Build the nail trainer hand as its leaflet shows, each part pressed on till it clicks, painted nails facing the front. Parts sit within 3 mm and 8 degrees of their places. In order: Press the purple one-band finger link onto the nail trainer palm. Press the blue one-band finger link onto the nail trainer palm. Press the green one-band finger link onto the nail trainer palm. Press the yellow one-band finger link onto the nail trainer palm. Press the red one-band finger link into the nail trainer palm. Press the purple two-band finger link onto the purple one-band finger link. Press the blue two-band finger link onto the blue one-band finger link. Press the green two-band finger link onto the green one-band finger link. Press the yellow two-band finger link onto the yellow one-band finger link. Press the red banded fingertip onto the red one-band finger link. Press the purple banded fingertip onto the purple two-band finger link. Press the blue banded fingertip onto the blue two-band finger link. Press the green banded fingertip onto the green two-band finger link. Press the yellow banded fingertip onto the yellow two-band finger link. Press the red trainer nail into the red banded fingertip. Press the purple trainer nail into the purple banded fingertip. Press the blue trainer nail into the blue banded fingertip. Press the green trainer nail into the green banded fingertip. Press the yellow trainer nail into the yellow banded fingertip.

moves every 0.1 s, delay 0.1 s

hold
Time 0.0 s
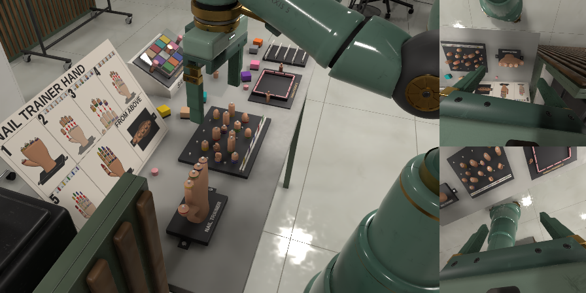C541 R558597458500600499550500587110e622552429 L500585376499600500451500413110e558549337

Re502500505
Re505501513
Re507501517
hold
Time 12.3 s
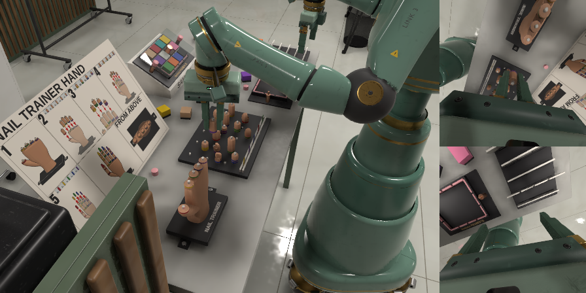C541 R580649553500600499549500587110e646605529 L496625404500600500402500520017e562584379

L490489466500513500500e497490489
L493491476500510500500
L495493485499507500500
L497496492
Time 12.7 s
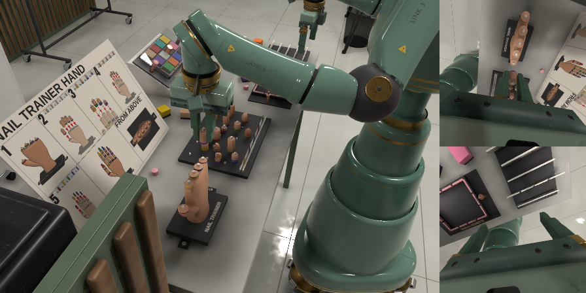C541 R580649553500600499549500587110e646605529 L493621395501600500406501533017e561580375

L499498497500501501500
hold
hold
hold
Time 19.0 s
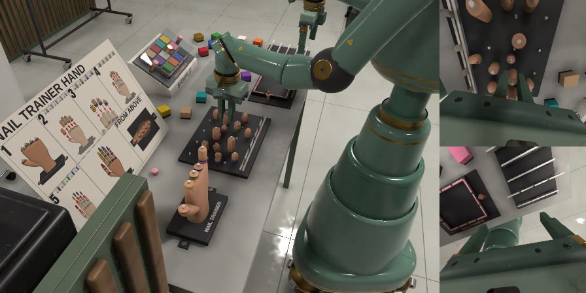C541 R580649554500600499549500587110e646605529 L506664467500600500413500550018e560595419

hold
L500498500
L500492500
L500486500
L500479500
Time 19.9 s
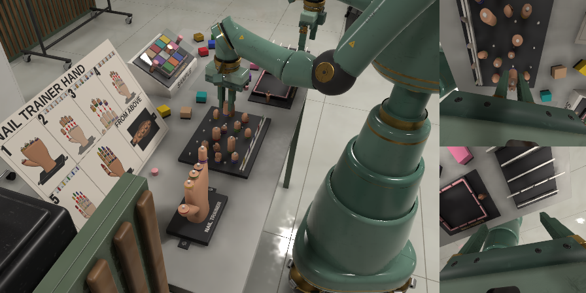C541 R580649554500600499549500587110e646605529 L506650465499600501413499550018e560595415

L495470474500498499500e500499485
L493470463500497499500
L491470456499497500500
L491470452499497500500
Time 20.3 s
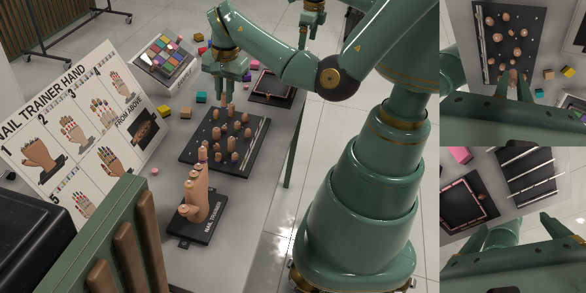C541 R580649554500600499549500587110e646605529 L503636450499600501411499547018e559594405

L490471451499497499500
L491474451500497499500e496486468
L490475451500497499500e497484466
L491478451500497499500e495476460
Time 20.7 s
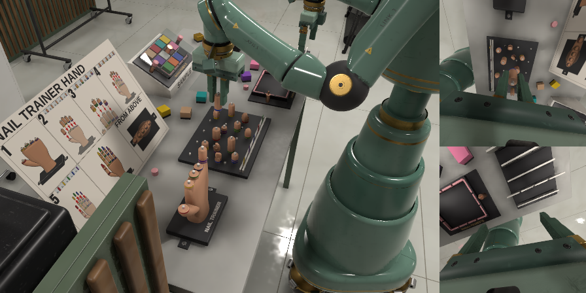C541 R580649554500600499549500587110e646605529 L499624429500600501410499543018e558588391

L491480452500496499500
L491484452500496500500
L491488453500497500500
L491492452499497500500e505491483
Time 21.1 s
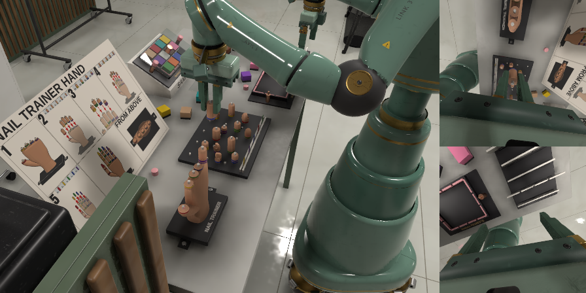C541 R580649553500600499549500587110e646605529 L496618411500600501408500538018e558579377

L491495454499497500500e505495489
L492499460499498500500
L494501468499498500500
L497503479
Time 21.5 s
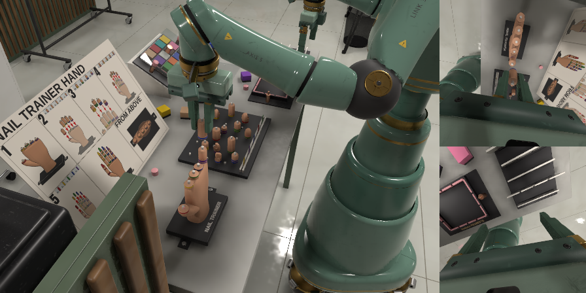C541 R580649553500600499549500587110e646605529 L492616393501600501406500535018e560577373

L498503488
L499502495
hold
hold
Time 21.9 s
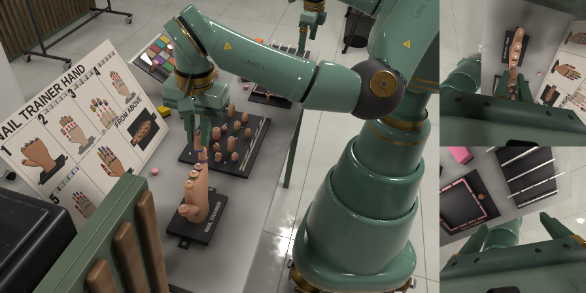C541 R580649554500600499549500587110e646605529 L491617388501600500406500534018e560577373

hold
hold
L499507498500499501500
L498515497
L499518498e503511510
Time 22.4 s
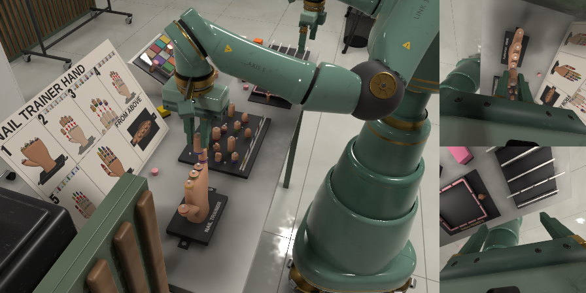C541 R580649554500600499549500587110e646605529 L491621388500600500406500534018e561579374

L500516500
L500513500
L500510500
L500507500
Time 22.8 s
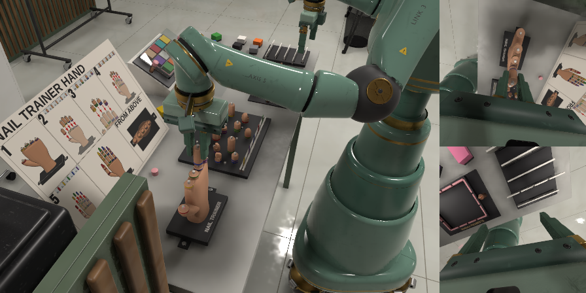C541 R580649554500600499549500587110e646605529 L491627388500600500406500534018e562582377

L500506500
L501506500
L501505500
hold
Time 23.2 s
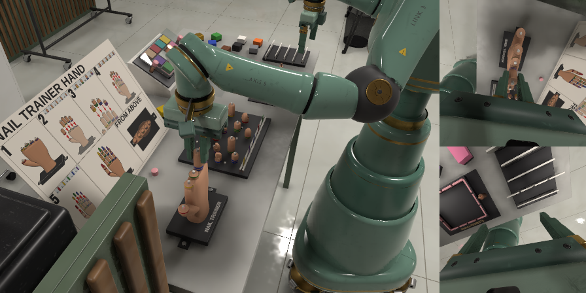C541 R580649554500600499549500587110e646605529 L491628388500600500406500534018e562582377

hold
L500502500
L500501500500500500515
L500500500500500500511
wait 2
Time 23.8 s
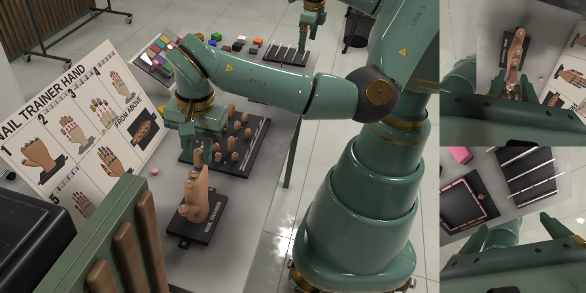C541 R580649553500600499549500587110e646605529 L490629387500600500406500534029e562582377

L501498500
L501491500
L500483500
L500477500e496493495
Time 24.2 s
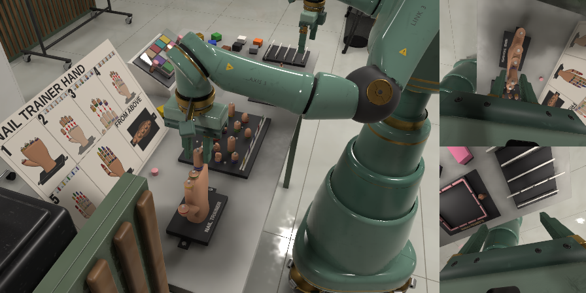C541 R580649554500600499549500587110e646605529 L491626388500600500406500534029e562581376

L501476500
L502480503
L503486508500501500500
L506492515500502500500
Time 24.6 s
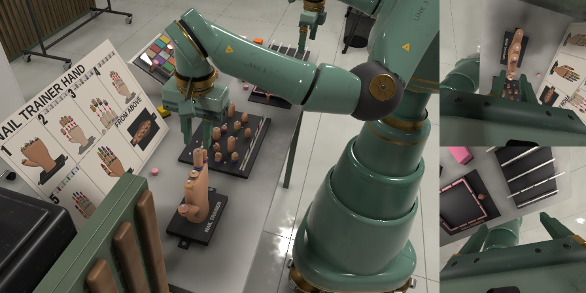C541 R580649553500600499549500587110e646605529 L491617388499600500406499534029e561578373

L509498523500503499500
L512505532500505499500e502507506
L514511538501506500500e504513512
L515519542501506500500e506518517
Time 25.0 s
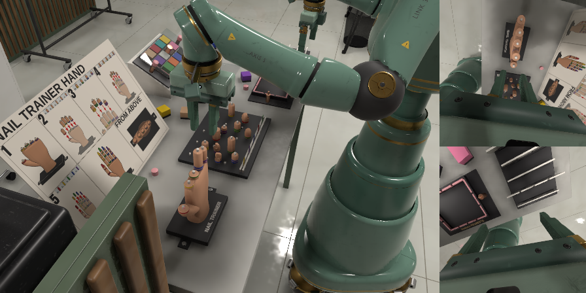C541 R580649554500600500549500587110e646605529 L495617400500600500408500539029e561580375

L516526542500506500500e507521521
L516531542500506500500e509522525
L516534542501507500500e510523527
L515535542501507500500e511521528
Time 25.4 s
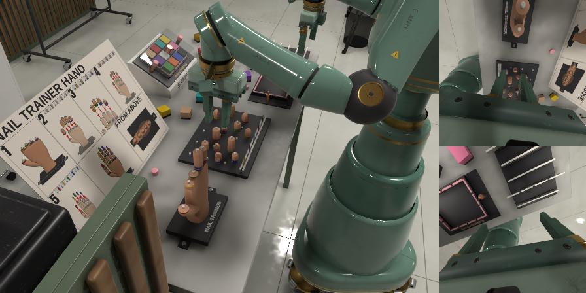C541 R580649554500600500549500587110e646605529 L502631420500600500413500549029e565590385

L515536541500506500500
L513534535500505500500
L511532527500504501500
L507526518500503501500
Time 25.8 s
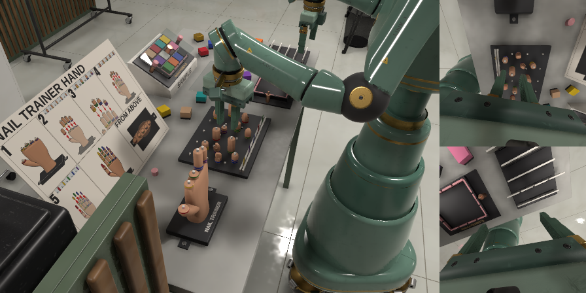C541 R580649554500600499549500587110e646605529 L508646436500600500417500555029e568596396

L504520510
L502511504
L501503501
hold
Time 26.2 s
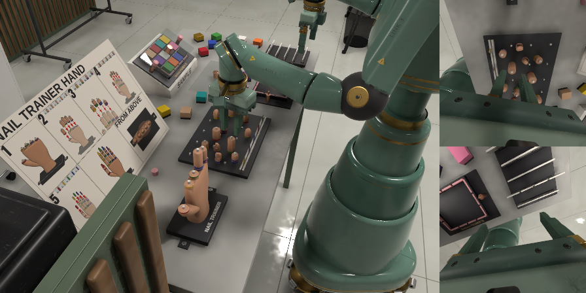C541 R580649554500600499549500587110e646605529 L509652438500600500418500557029e569597398

hold
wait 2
L501507499
L502515498500501500500
L502519499
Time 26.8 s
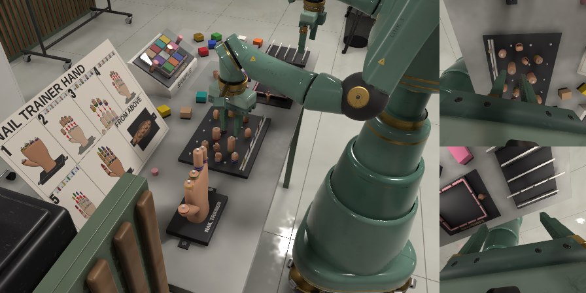C541 R580649554500600499549500587110e646605529 L509655438500600500418500557029e570597398

L500518499
L500515500
L501511500
L501507500
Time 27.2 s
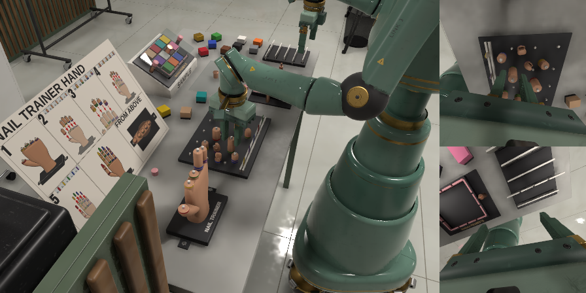C541 R580649554500600499549500587110e646605529 L509662438500600500418500557029e570597399

L500503500501500500471
hold
L500499500500500500500
hold
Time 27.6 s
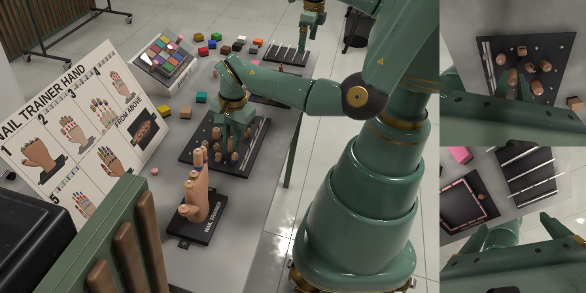C541 R580649554500600499549500587110e646605529 L509663438500600500418500557019e570597399

L500498500
L500490500e502501501
L500479499
L500471497
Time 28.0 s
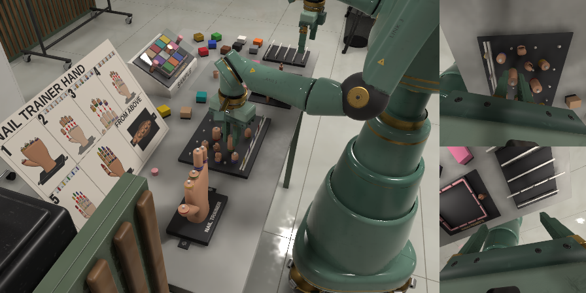C541 R580649554500600499549500587110e646605529 L509657438499600501418499557019e570597398

L498466493500499499500
L495463486500498499500
L491459478500497499500
L489458470499496499500e490488481
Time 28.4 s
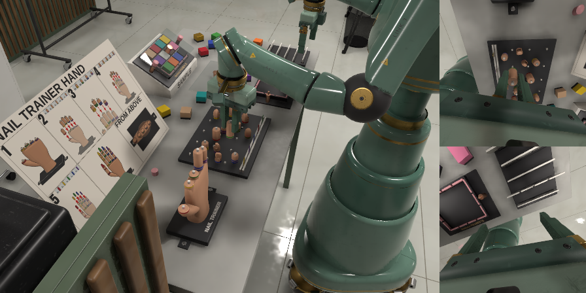C541 R580649554500600499549500587110e646605529 L507642432500600501416499555019e568595393

L487457464499495499500e489484477
L486458461500495499500e487480473
L485460460500495500500e487476471
L485464460500494500500e488474472
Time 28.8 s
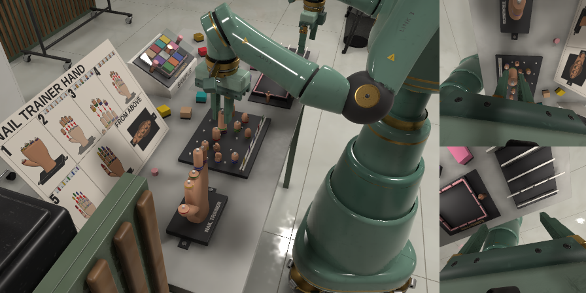C541 R580649553500600499549500587110e646605529 L500622414499600501412499548019e563586382

L486468461500494499500e490475475
L486474461500495499500e492479480
L486480461499495500500e494478481
L486487461499494500500e497479482
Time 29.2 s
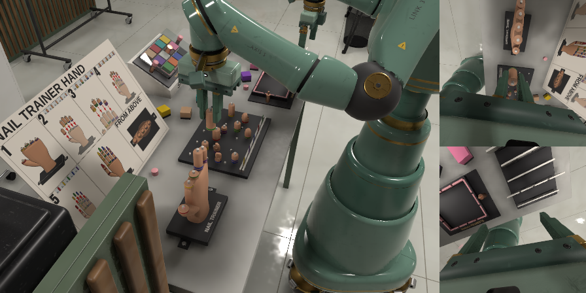C541 R580649554500600499549500587110e646605529 L495613399501600501409500541019e560576372

L486493462500495501500
L488499468500496501500
L491503475499496500500
L494504484
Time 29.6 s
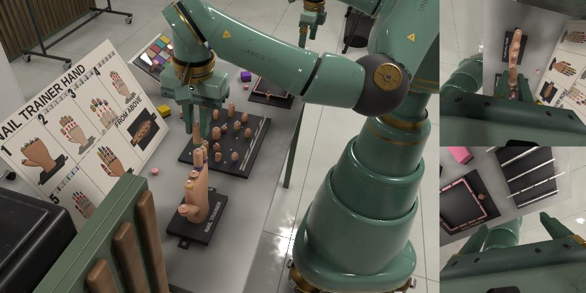C541 R580649553500600499549500587110e646605529 L490612385500600501406500535019e559573369

L497504491
L499502496
hold
L500500500500499500500
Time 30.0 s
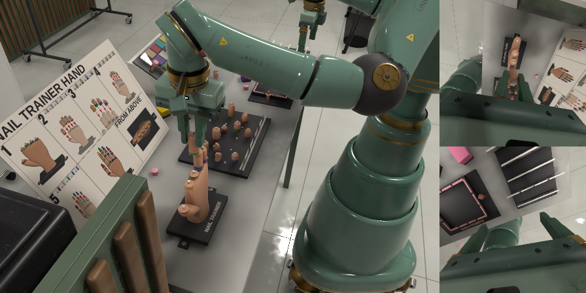C541 R580649554500600499549500587110e646605529 L489613383500600500406500535019e559573370

L500500500
L500501500
L499510498
L499519496
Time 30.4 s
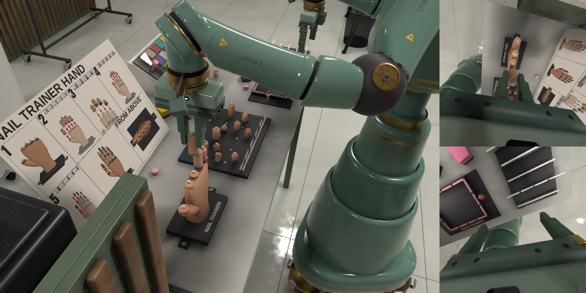C541 R580649554500600499549500587110e646605529 L489615382501600500406501534019e559574371

L499524497500500501500e504515512
L500523499
L500517500
L500511500
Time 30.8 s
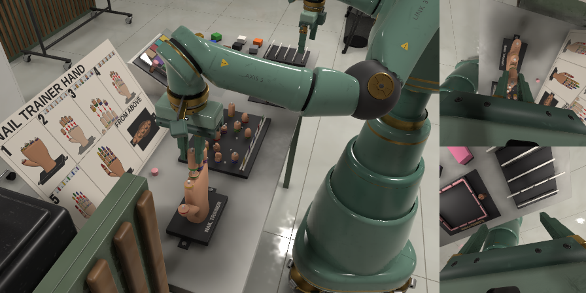C541 R580649554500600499549500587110e646605529 L488625382500600500406500534019e560579375

L500508500
L501506500
L501505500
L500506500
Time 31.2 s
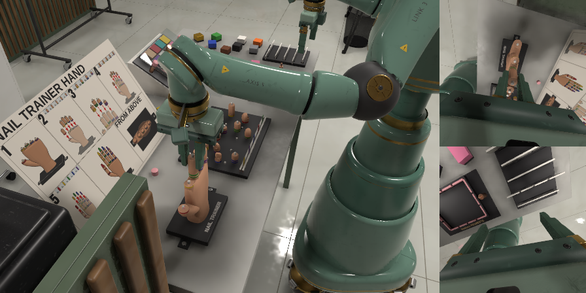C541 R580649554500600499549500587110e646605529 L488627382500600500406499534019e561580375

hold
hold
hold
L500503500
L500501500500500500515
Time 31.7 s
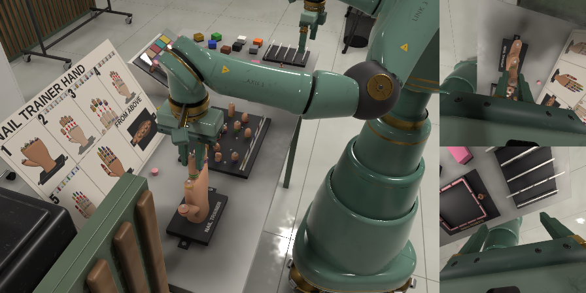C541 R580649554500600499549500587110e646605529 L488627382500600500406500534019e560580375

L500500500500500500511
hold
hold
L501498500
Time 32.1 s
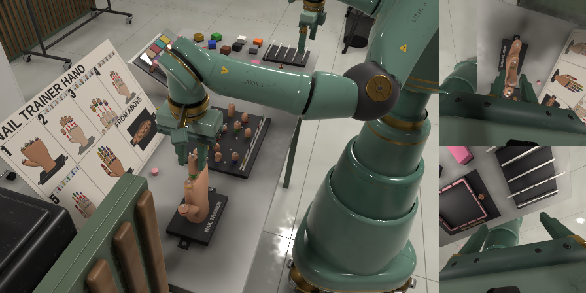C541 R580649554500600499549500587110e646605529 L488627382500600500406500534030e560580375

L500491500
L500483500
L500478500
L501478500e497493495
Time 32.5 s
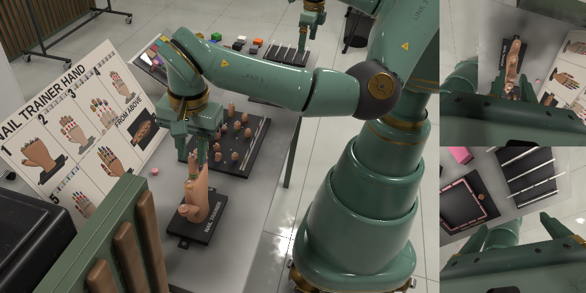C541 R580649553500600499549500587110e646605529 L488621382500600500406500534030e560577373

L501481504
L502487510
L505494519
L507499529
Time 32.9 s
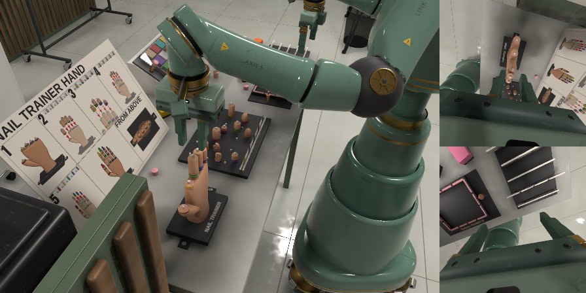C541 R580649553500600499549500587110e646605529 L490615388499600500406500534030e559576372

L510504540e499507508
L511508549e498511513
L512512552e497513517
L512515553e497514520
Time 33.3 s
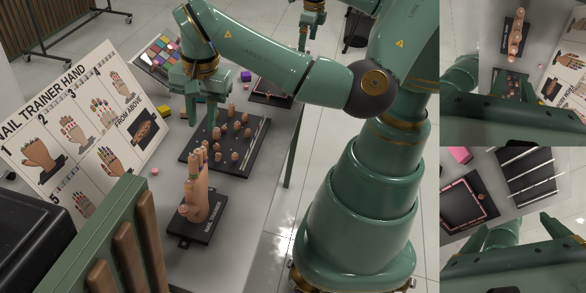C541 R580649554500600499549500587110e646605529 L494619408500600500406500534030e559580377

L512519553e498516525
L512521553e499518529
L512523553e500519532
L513525553e501519534
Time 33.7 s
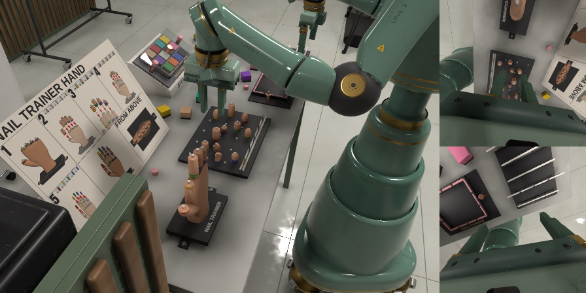C541 R580649554500600500549500587110e646605529 L499628428500600500406500534030e558587389

L512525552e503517536
L512525553e503515538
L513525553
L513525552
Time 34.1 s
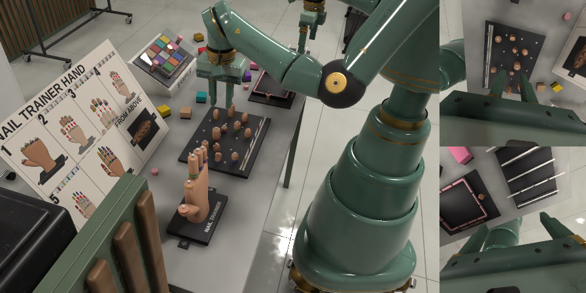C541 R580649554500600500549500587110e646605529 L504639451500600500406500534030e559593405

L512523552
L512522551
L510519544
L508517534
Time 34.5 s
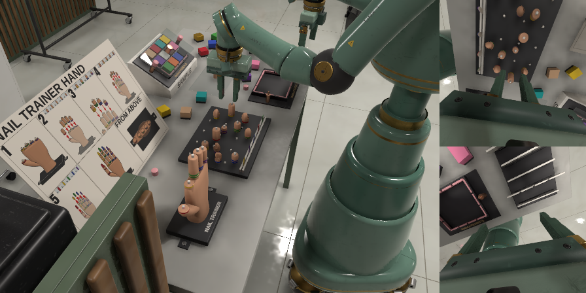C541 R580649554500600499549500587110e646605529 L509649472500600500406500534030e559595420

L505513522
L503510513
L501505505
hold
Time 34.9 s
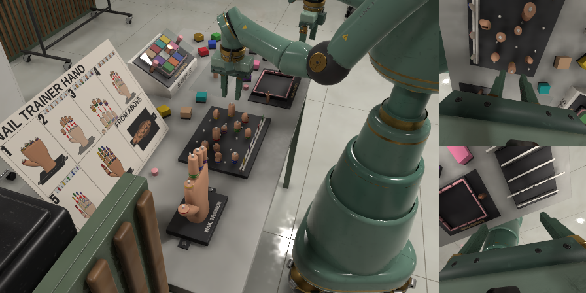C541 R580649554500600499549500587110e646605529 L510653479500600500406500534030e559595426

L500500500
hold
L501501499
L501507499
L502515499500499499500
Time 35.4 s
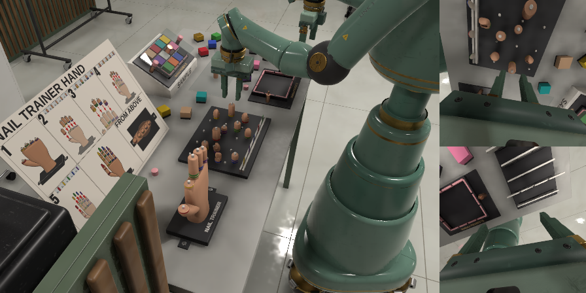C541 R580649554500600499549500587110e646605529 L510654479500600500406500534030e559595425

L502519500
L501519500500500500500
L500516499
L500512499
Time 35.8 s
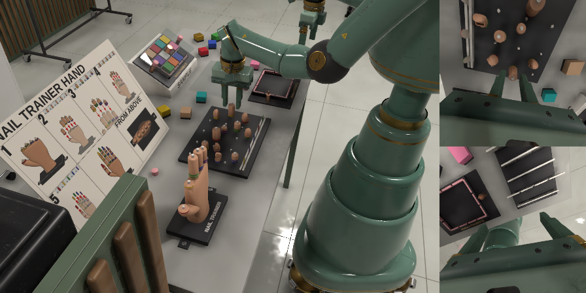C541 R580649554500600499549500587110e646605529 L511663479501600500406501533030e559595427

L501507500
L501503500500500500470
hold
hold
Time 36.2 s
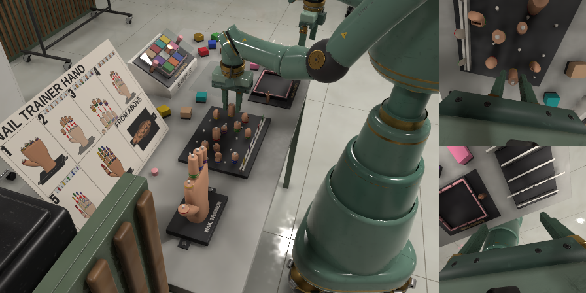C541 R580649554500600499549500587110e646605529 L511665479501600500406501533018e559595427

hold
L500498500
L500489500
L500480499
L499475495
